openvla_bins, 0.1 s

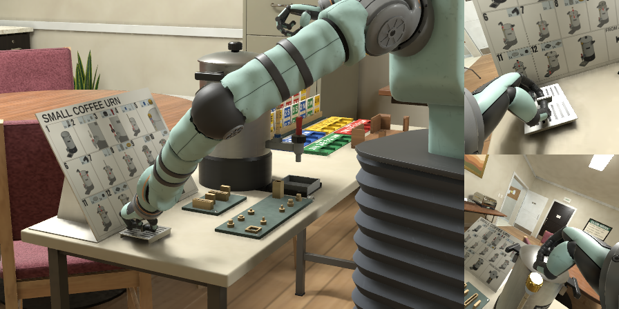R 126 -299 1817, -57 82 -3, -81 -55 20, 0, tips 14 33 89, 16 43 91, 6 37 57. L -190 164 1571, 20 67 71, 93 9 -35, 0, tips 15 -30 90, 16 -45 92, 5 -37 55. Base. Camera 548, 0 -97 -24

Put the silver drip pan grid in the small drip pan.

128 128 128 128 128 128 0 128 128 128 128 128 128 128 128 128 130 118 127 128 128 128 0 128 128 128 128 128 128 128 128 128 128 128 128
